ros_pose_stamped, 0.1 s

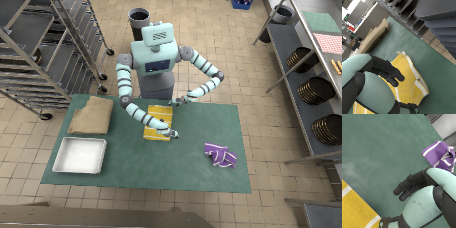R 628 -16 62, -4 -13 -99, 30 94 -14, 40, tips 13 13 104, 18 66 105, 3 66 106. L 383 69 67, -4 -14 -99, 28 95 -15, 41, tips 13 -13 104, 18 -65 105, 3 -66 105. Base. Camera 930 -180 1147, -40 17 -90, 27 96 7
right_pose: {position: {x: 0.6281, y: -0.0160, z: 0.0619}, orientation: {x: -0.154, y: -0.986, z: 0.070, w: 0.010}}
right_gripper: {position: 0.0404}
right_thumb: {thumb_x: 0.0127, thumb_y: 0.0127, thumb_z: 0.1045}
right_index: {index_x: 0.0179, index_y: 0.0657, index_z: 0.1052}
right_middle: {middle_x: 0.0032, middle_y: 0.0658, middle_z: 0.1055}
left_pose: {position: {x: 0.3830, y: 0.0688, z: 0.0672}, orientation: {x: -0.141, y: -0.987, z: 0.072, w: 0.008}}
left_gripper: {position: 0.0405}
left_thumb: {thumb_x: 0.0127, thumb_y: -0.0125, thumb_z: 0.1045}
left_index: {index_x: 0.0178, index_y: -0.0654, index_z: 0.1052}
left_middle: {middle_x: 0.0030, middle_y: -0.0659, middle_z: 0.1050}
base: {forward: 0.0000, left: 0.0000, turn_left: 0.000}

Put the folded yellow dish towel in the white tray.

right_pose: {position: {x: 0.6250, y: -0.0176, z: 0.0700}, orientation: {x: -0.178, y: -0.982, z: 0.065, w: 0.013}}
right_gripper: {position: 0.0403}
right_thumb: {thumb_x: 0.0126, thumb_y: 0.0127, thumb_z: 0.1044}
right_index: {index_x: 0.0184, index_y: 0.0662, index_z: 0.1057}
right_middle: {middle_x: 0.0032, middle_y: 0.0655, middle_z: 0.1057}
left_pose: {position: {x: 0.3864, y: 0.0723, z: 0.0731}, orientation: {x: -0.092, y: -0.993, z: 0.071, w: 0.011}}
left_thumb: {thumb_x: 0.0127, thumb_y: -0.0120, thumb_z: 0.1044}
left_index: {index_x: 0.0179, index_y: -0.0655, index_z: 0.1052}
left_middle: {middle_x: 0.0030, middle_y: -0.0661, middle_z: 0.1050}
base: {forward: 0.0001, left: 0.0000, turn_left: 0.000}
